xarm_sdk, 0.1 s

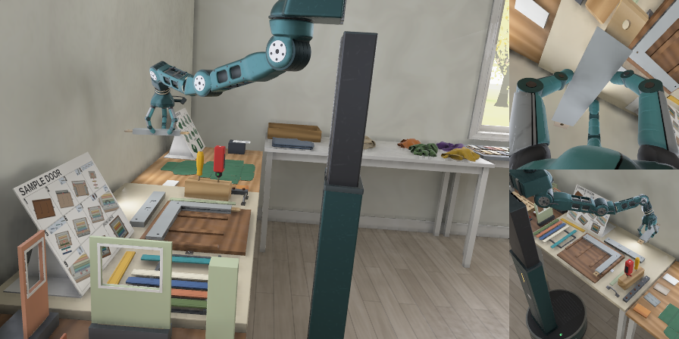R 601 -353 1087, -1 3 -100, -22 98 3, 61, tips 0 -44 153, 31 18 152, -31 18 152. Base. Camera -49 1323 1379, 15 -96 -24, -98 -17 7
arm.set_servo_cartesian([600.6, -352.6, 1086.6, 178.1, 0.0, -167.5])
arm.set_gripper_position(348)
arm.move_thumb(0.0, -43.8, 152.6)
arm.move_index(31.0, 17.9, 151.8)
arm.move_middle(-31.3, 18.0, 151.8)
base.move(0.0, 0.0, 0.0)

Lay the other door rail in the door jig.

arm.set_servo_cartesian([601.6, -353.9, 1086.0, 178.1, 0.1, -167.5])
arm.set_gripper_position(265)
arm.move_thumb(0.0, -31.7, 150.5)
arm.move_index(23.2, 13.6, 149.7)
arm.move_middle(-24.0, 13.5, 149.7)
base.move(-51.6, -1.7, 4.1)
